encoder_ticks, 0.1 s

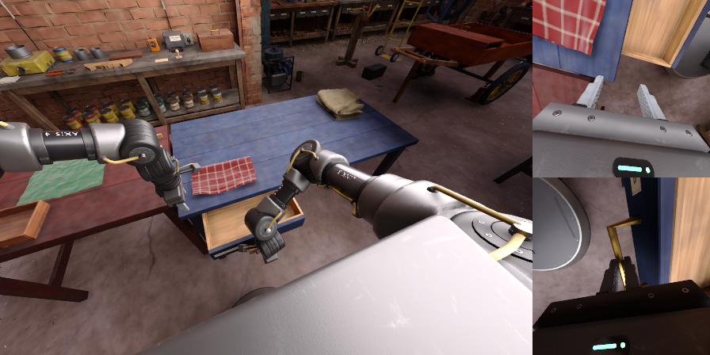R joints 66 8 -125 110 -64 -49 103, 343 -104 704, 25 0 -97, 97 0 25, 12. L joints 99 14 -117 97 -64 0 83, 539 125 913, 10 1 -99, -99 -1 -10, 61. Torso joints 766. Base. Camera 122 -27 1456, 58 -23 -78, -37 -93 0
2797,2134,624,3295,1316,1487,3216,12,3175,2205,711,3154,1325,2046,2994,61,766,0,0,2048

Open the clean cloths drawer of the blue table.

2787,2126,620,3309,1293,1487,3243,0,3176,2205,712,3156,1324,2046,2996,61,766,0,0,2048
